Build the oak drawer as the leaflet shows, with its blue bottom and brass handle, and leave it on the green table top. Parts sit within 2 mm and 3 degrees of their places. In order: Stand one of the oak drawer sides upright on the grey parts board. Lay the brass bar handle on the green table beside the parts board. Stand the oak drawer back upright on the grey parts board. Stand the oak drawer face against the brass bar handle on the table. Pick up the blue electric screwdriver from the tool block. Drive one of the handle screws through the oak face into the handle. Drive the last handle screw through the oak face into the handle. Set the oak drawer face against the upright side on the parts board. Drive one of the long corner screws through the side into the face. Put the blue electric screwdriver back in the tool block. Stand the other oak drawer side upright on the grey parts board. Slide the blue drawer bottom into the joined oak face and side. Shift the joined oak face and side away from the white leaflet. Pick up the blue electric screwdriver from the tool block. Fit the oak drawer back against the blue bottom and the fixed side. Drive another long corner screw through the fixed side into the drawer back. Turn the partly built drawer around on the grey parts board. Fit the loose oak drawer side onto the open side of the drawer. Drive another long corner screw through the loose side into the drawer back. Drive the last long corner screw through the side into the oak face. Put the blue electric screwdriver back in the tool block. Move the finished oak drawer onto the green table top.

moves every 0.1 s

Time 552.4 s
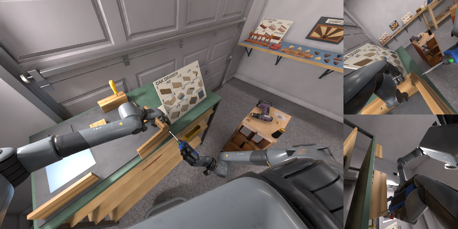C548 R515649322436493576442439445036t515520623i526570625m506575624r486568622e603591287 L476636356511599510429515431030t517476623i526430625m506429625r485430621e392575274

Lm500501503
hold
hold
Lm500501502
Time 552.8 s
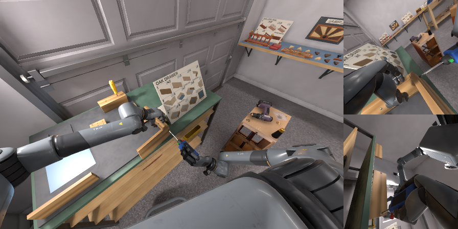C548 R515649322436493576442439445036t515520623i526570625m506575624r486568622e603591287 L476636356511599510429515431030t517476623i526431625m506429625r485430621e392575274

hold
hold
R494500509 Lm500501502
R494500510 Li500501500
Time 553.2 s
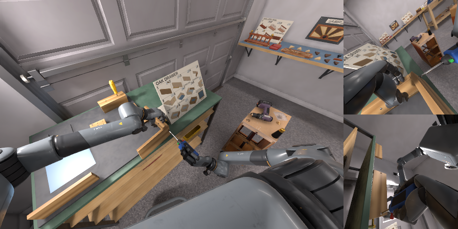C548 R515649322435493576442439445036t515520623i526570625m506575624r486568622e603591287 L476636356511599510429515431030t517476623i526431625m506429625r485430621e392575274

hold
Lm500502503
R494499510 Li500501500
hold
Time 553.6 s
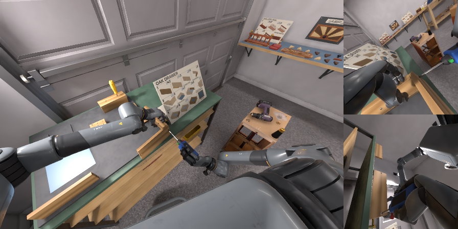C548 R515649322435492576442439445036t514520623i526570625m506575624r486568622e603591287 L476636356511599510429515431030t517476623i526431624m506429625r485430621e392575274

R494499511 Lm500502502
hold
Rt508545481m500483495 Li500500501
Li500500501
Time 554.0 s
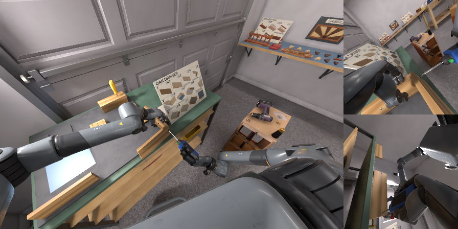C548 R515649322435493576442439445036t513520623i526570625m506576624r486568622e603591288 L476636356511599510429515431030t517476623i526431624m506429625r485430621e392575274

hold
Lm500503502
hold
hold
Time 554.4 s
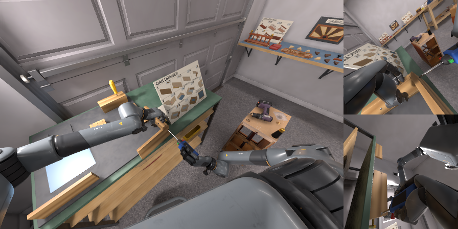C548 R515650323435493576442439445036t512520622i526570624m506576625r486568622e603591288 L476636356511599510429515431030t517476623i526431625m506429625r485430621e392575274

Li500499500
hold
hold
Lm500504502
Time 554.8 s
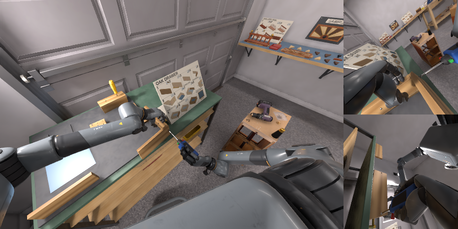C548 R515649323435493576442439445036t512520622i526570624m506576625r486568622e603591288 L476636356511599510429515431030t517476623i526431624m506429625r485430621e392575274

R493499511
hold
R494499510
R494498510499500502500
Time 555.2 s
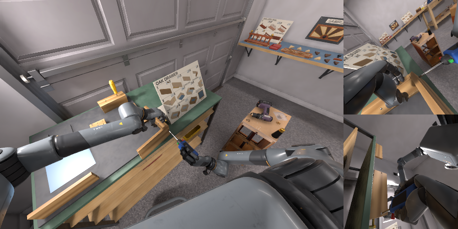C548 R515650323435493576442439445036t512520622i526570624m506576625r486568622e603591288 L476636356511599510429515431030t517476623i526431624m506429625r485430621e392575274

hold
hold
Li500498501m500504502
R494499510
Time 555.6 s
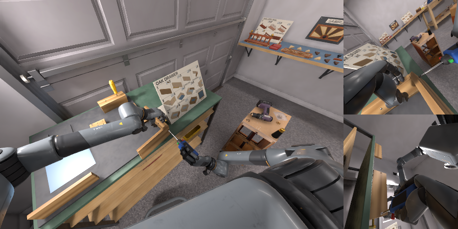C548 R515649323435493576443439445036t511520622i526570624m506576625r486568622e603591288 L476636356511599510429515431030t517476623i526431624m506429624r485430621e392575274

hold
hold
R494499511 Lm500505502
hold
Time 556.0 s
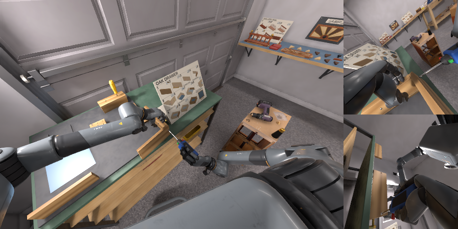C548 R515650323435492576443439445036t511520622i526570624m506576625r486569622e603591288 L476636356511599510429515431030t517476623i526430625m506429625r485430621e392575274

hold
hold
hold
hold
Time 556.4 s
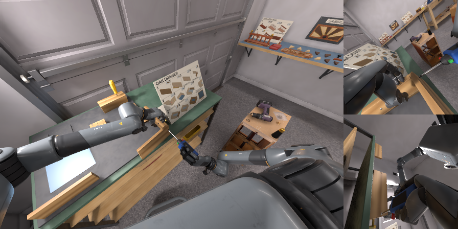C548 R515650323435492576443439445036t511520622i526570624m506576625r485569622e602591288 L476636356511599510429515431030t517476623i526431625m506429625r485430621e392575274

Li500497501
hold
hold
Lm500505501
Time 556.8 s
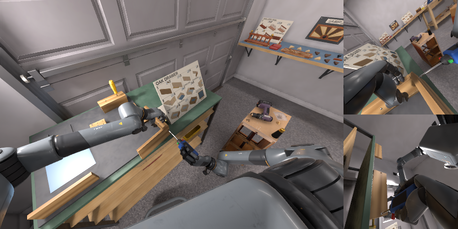C548 R515650323435492576443439445036t511520622i526569624m506576625r485569622e602591288 L476636356511599510429515431030t517476623i526430625m506429625r485430621e392575274

hold
Lm500506501
hold
hold
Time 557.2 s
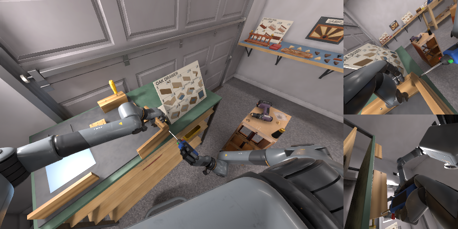C548 R515650323435492576443439445036t511520622i526570624m506576625r485569622e602591288 L476636356511599510429515431030t517476623i526431625m506429625r485430621e392575274

hold
hold
Li500496501
R493499511
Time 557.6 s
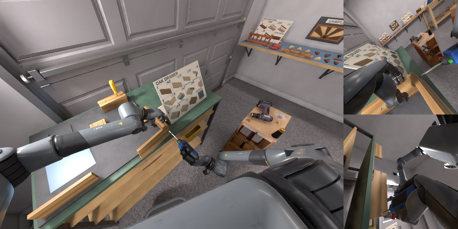C548 R515650323435492576443439445036t511520622i526570624m506576625r485569622e602591288 L476636356511599510429515431030t517476623i526431625m506429625r485430621e392575274

hold
hold
hold
R493498512
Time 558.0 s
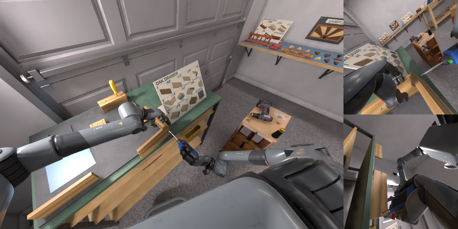C548 R514650323435492576443439445036t510520622i526569624m506576625r485569622e602592288 L476636356511599510429515431030t517476623i526430625m506429625r485430621e392575274

hold
Lm500507501
Lm500507500
hold
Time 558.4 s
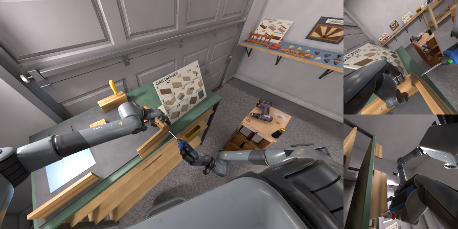C548 R514650323435492576443439445036t510520622i526569624m506576625r485569622e602592288 L476636356511599510429515431030t517476623i526430625m506429625r485430621e392575274

hold
hold
hold
hold
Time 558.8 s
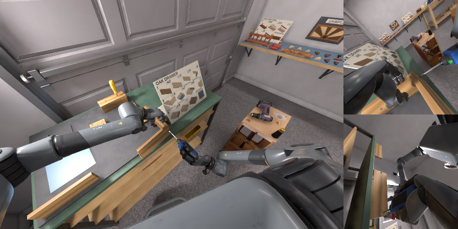C548 R514649323435492576443439445036t510520622i526569624m506576625r485569622e602592288 L476636356511599510429515431030t517476623i526430625m506430625r485430621e392575274

R493499511
hold
hold
R493498512
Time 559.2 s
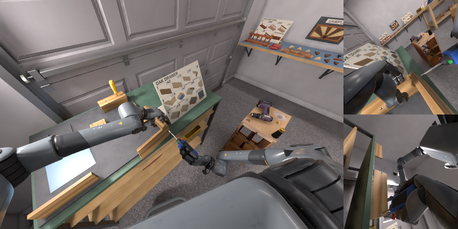C548 R514650323435492576443439445036t510520622i526569624m506576625r485569622e602592288 L476636356511599510429515431030t517476623i526430625m506430624r485430621e392575274

hold
hold
hold
hold
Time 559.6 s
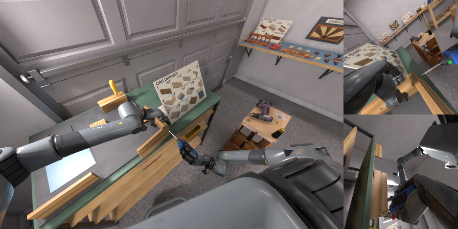C548 R514650324435492576443439445036t510520622i526569624m506576625r485569622e602592288 L476636356511599510429515431029t517476623i526429625m506431624r485430621e392575274

hold
Lm500504501
Lm500503501
R493499512
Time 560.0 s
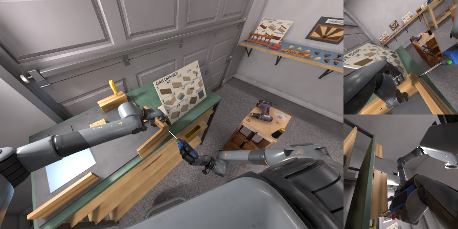C548 R514650324435492576443439445036t510520622i526569624m506576625r485569622e602592288 L476636356511599510429515431029t517476623i526429625m506432624r485430621e392575274

Li500498500m500502501
R493498512499501502500
Lm500502502
Li500499501m500501502
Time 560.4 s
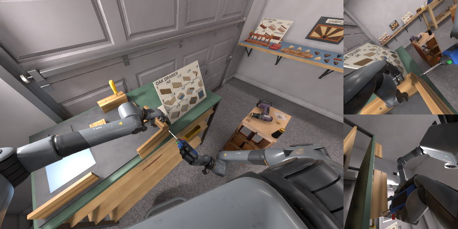C548 R514650324435492576443439445036t509520622i526569624m506576625r485569622e602592288 L476636356511599510429515431029t517476623i526429624m506432623r485430621e392575274

Li500500501
Lm500501503
Lm500500503
Li500501501
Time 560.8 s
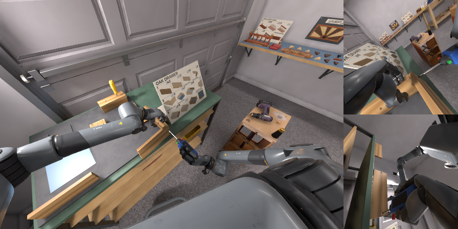C548 R514650324435492576443438445036t509520622i526569624m506576625r485569622e602592288 L476636356511599510429515431029t517476623i526429624m506432624r485430621e392575275

hold
Li500501501m500499503
R493499513
Li500502501m500498503
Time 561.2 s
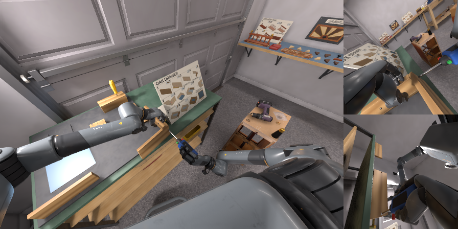C548 R514650324435492576443439445036t509520622i526569624m506576625r485569622e602592288 L476636356511599510429515431030t517476623i526428625m506431624r485430621e392575275

hold
hold
R493498512 L496530494i500503500m500498503
L495531492
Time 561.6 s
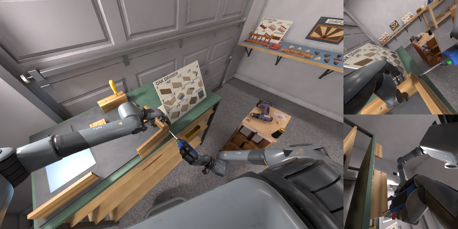C548 R514650324435492576443439445036t509520622i526569624m506577625r485569622e602592288 L476636356511599510429515431030t517476623i526428626m506431625r485430621e392575274

Li500504500
Li500505499
Li499506499
Li499507499
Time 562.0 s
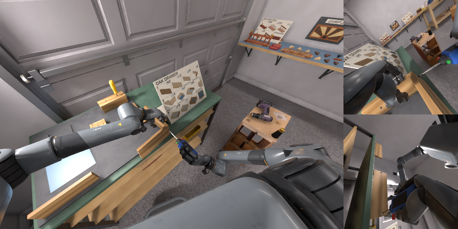C548 R514650324435492576443439445036t509520622i526569624m506577625r485569622e602592288 L476636356511599510429515431031t517476623i526427625m506430625r485430621e391575274

hold
Li499508499
hold
R492498513 Li499509498
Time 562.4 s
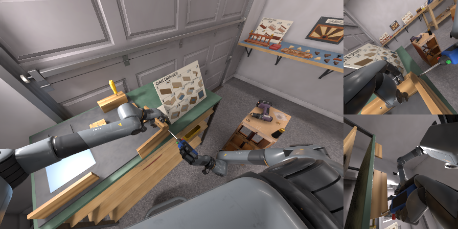C548 R514650324435492576443439445036t509520622i526569624m506577625r485569622e602592288 L476636356511599510429515431031t517476623i526427625m506430625r485430621e391575274

Lm500499502
R493498512 Li499510498
L496530494
Li499510498m500498503
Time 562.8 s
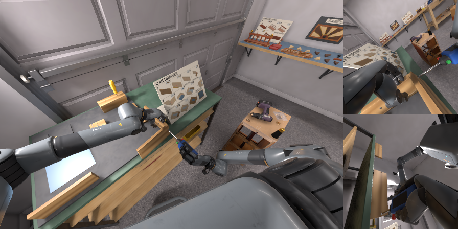C548 R514650324435492576443439445036t509520622i526569624m506577625r485569622e602592288 L476636356511599510429515431030t517476623i526428625m506430624r485430621e391575274

Li499511498
hold
Li499511498
Li499512498m500497503
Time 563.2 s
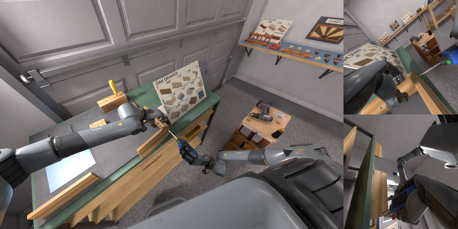C548 R514650324435492576443439445036t509520622i526569624m506577625r485569622e602592288 L476636356511599510429515431030t517476623i526428625m506431624r485430621e391575274

L497530494
L497531495i499513498
L497531495m500496503
L497531494
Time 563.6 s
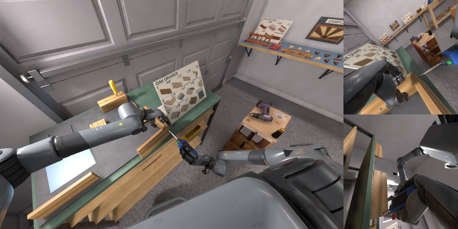C548 R514650324435492576443439445036t509520622i526569624m506577625r485569622e602592288 L476636356512599510429515431029t517476623i526429625m506432624r485430621e392575274

Li499512498m500494504
hold
Li499512498m500493504
hold
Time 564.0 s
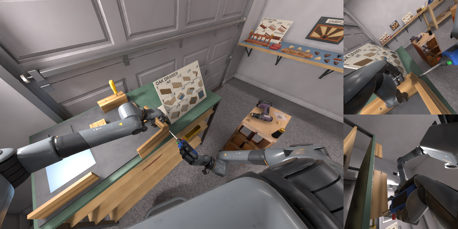C548 R514650324435492576443439445036t509520622i526569624m506577625r485569622e602592288 L476636356512599510429515431029t517476623i526430625m506432624r485430621e392575274

R492498513 Lm500492504
hold
R493498512 Lm500491504
hold
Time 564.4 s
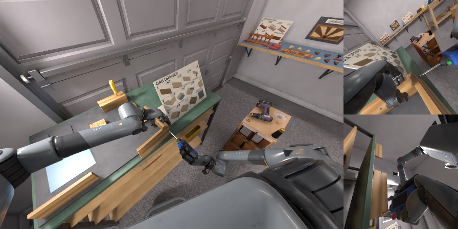C548 R514650324435492576443439445036t508520622i526569624m506577625r485569622e602592288 L476636356512599510429515431029t517476623i526429625m506432624r485430621e392575274

Li499513498m500491504
R492499513 Lm500490504
hold
Lm500490504
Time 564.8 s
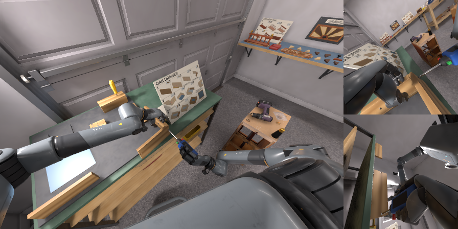C548 R514650324435492576443439445036t508520622i525569624m506577625r485569622e602592288 L476636356512599510429515431029t517476623i526429625m506431624r485430621e392575274

R493498513 Lm500490504
Li499514497m500489504
hold
hold
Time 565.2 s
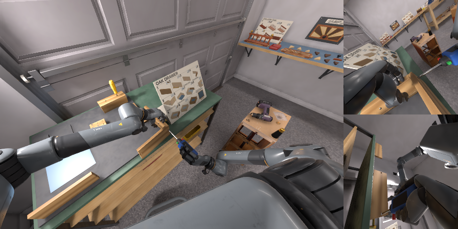C548 R514650324435492576443439445036t508520622i525569624m506577625r485569622e602592288 L476636356512599510429515431029t517476623i526429625m506431624r485430621e392575274

R492498513
Lm500488504
hold
hold
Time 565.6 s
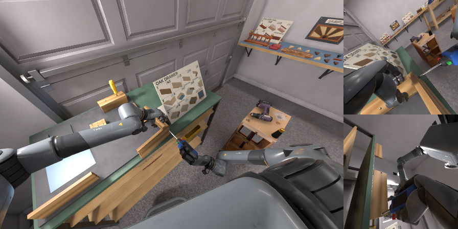C548 R514650324435492576443439445036t508520622i525569624m506577625r485569622e602592288 L476636356512599510429515431029t517476623i526429625m506431624r485430621e392575274

Li499515496m500488504
Lm500488504
hold
hold
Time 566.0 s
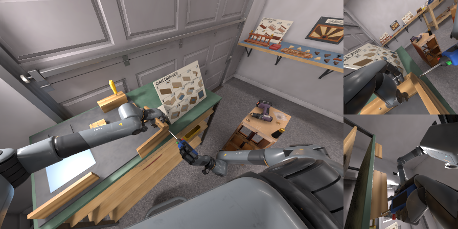C548 R514650324435492576443439445036t508520622i525569624m506577625r485569622e602592288 L476636356512599510429515431029t517476623i526430625m506430624r485430621e392575274

hold
R492498514
hold
hold
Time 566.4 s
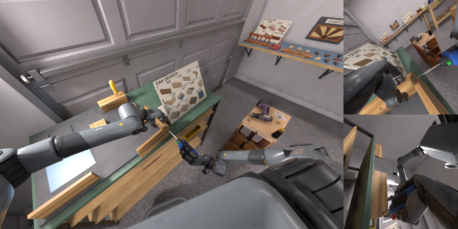C548 R514650324435492576443439445036t508520622i525569624m506577625r485569622e602592289 L476636356511599510429515431029t517476623i526431624m506430624r485430621e392575274

R493498513 Lm500488504
hold
R492499514 Li499513498m500488505
Li499512498m500489505
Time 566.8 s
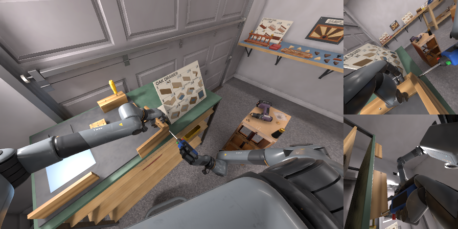C548 R514650324435492576443439445036t508520622i525568624m506577625r485569622e602592289 L477636356512599510429515431029t517476623i526431624m506429624r485430621e392575274

R492498513 L495531496
hold
hold
Li499511498
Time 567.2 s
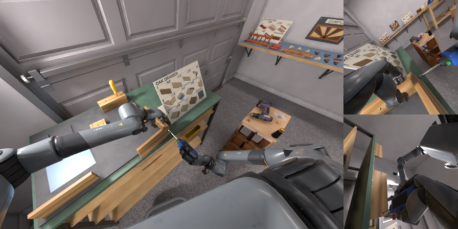C548 R514650324435492576443439445036t508520622i525568624m506577625r485569622e602592289 L477636356512599510429515431029t517476623i525432624m506429625r485430621e392575275

hold
Li499510498
hold
hold
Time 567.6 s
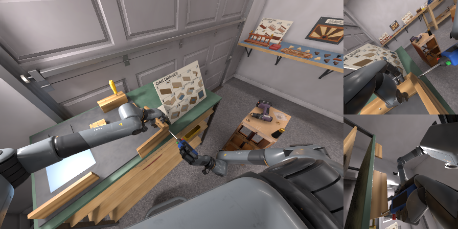C548 R514650324435492576443439445036t508520622i525568624m506577625r485569622e602592289 L477636356512599510429515431029t517476623i525431625m506429625r485430621e392575275

Lm500490504
Li499509498
R492499514
hold
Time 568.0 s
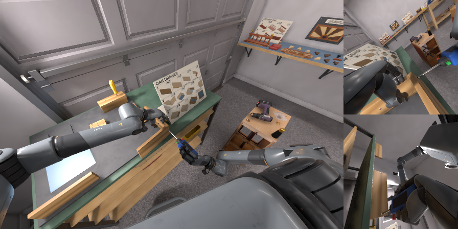C548 R514650324435492576443439445036t508520622i525568624m506577625r485569622e602592289 L477636356512599510429515431029t517476623i525431624m506429625r485430621e392575275

hold
R492498514 Li499508499
hold
Lm500491505
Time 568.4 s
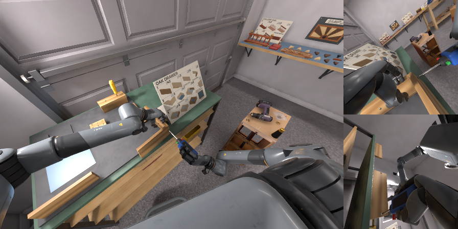C548 R514650324435492576443439445036t508520622i525568624m506577625r485569622e602592289 L477636356511599510429515431029t517476623i526431624m506429625r485430621e392575275

Li499508499
hold
Li499507499m500492504
hold
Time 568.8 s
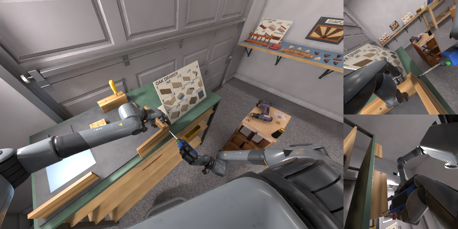C548 R514650324435492576443439445036t508520622i525568624m506577625r485569622e602592289 L477636356511599510429515431029t517476623i525431625m506429625r485430621e392575275

hold
hold
R493499513498500502500 Li499506499m500493504
hold
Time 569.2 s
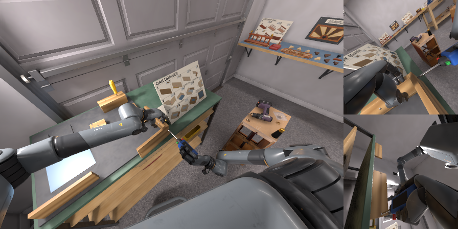C548 R514650324435492576443439445036t507520622i525568624m506577625r485569622e602592289 L477636356512599510429515431030t517476623i525431625m506429625r485430621e392575275

R492499513499501502500
Li500505499
Lm500493504
R493498514 Lm500494504
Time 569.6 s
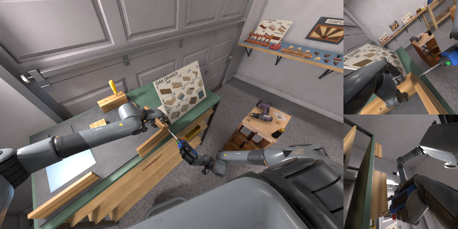C548 R514650324436492576443438445036t508520622i525568624m506577625r485569622e602592289 L477636356511599510429515431030t517476623i526431625m506429625r485430621e392575275

hold
hold
Li500504499
hold
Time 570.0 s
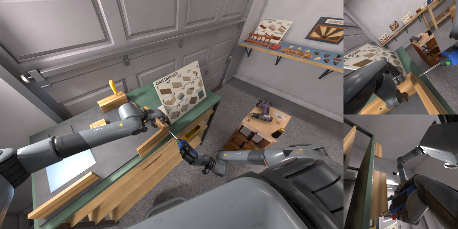C548 R514650324435492576443438445036t508520622i525568624m506577625r485569622e602592289 L477636356511599510429515432030t517476623i526431624m506429625r485430621e392575275

R492499514 Lm500495503
hold
Li500504500
R492498514
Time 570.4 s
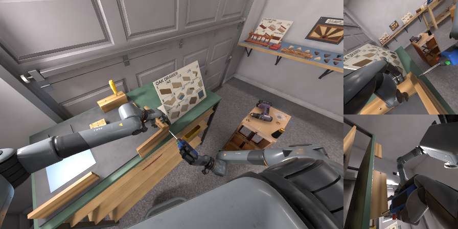C548 R514650324435492576444438445036t508520622i525568624m506577625r485569622e601592289 L477636356511599510429515431030t517476623i526431624m506429624r485430621e392575275

Li500503500m500496504
hold
hold
Lm500497504
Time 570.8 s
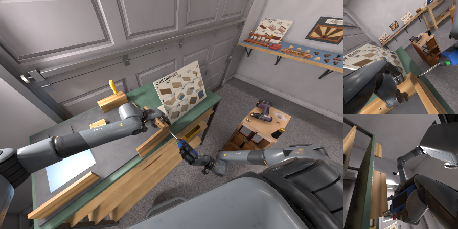C548 R513650324435492576443438445036t507520622i525568624m506577625r485569622e602592289 L477636356511599510429515432030t517476623i526431624m506429624r485430621e392575275

hold
hold
Li500502501
Lm500497504
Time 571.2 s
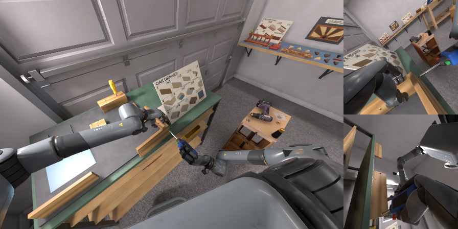C548 R513650324435492576443438445036t507520622i525568624m506577625r485569622e602592289 L477636356511599510429515432030t517476623i526431624m506429624r485430621e392575275

Lm500498504
hold
Li500501500
hold
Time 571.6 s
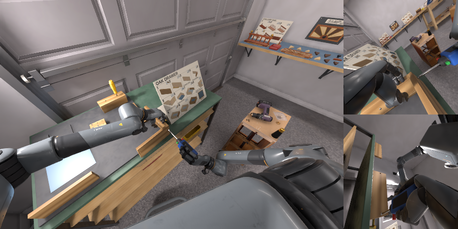C548 R513650324436492576443438445036t508520622i525568624m506577625r485569622e602592289 L477636356511599510429515432029t517476623i525431625m506429625r485430621e392575275

hold
Lm500499503
Li500500501
R493499513 L495530497
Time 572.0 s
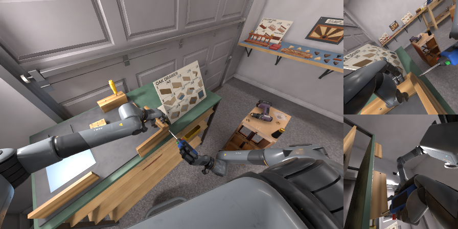C548 R513650324436492576443438445036t507520622i525568624m506577625r485569622e602592289 L477636356511599510429515432029t517476623i525431625m506429625r485430621e392575275

R495499511 L495528497
R498498507 L496524498i500499500m500500503
R501498503 L497520498
R506499496 L498515499m500500502
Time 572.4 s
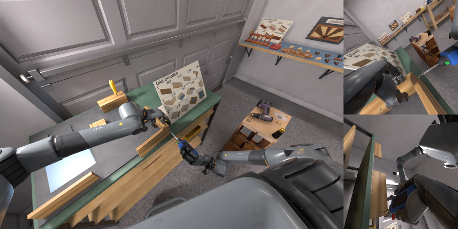C548 R514649323436492576443438446036t509520622i525568624m506576625r486568622e603592288 L477636355511599509428514432030t517476623i525431625m506429625r485430621e392575274

R511500489 L498509499
R513500486t509545482r501492498 L499502499i500499500
R511500487 L499494500m500499502
R507500491r500496498 L500486500e499486505
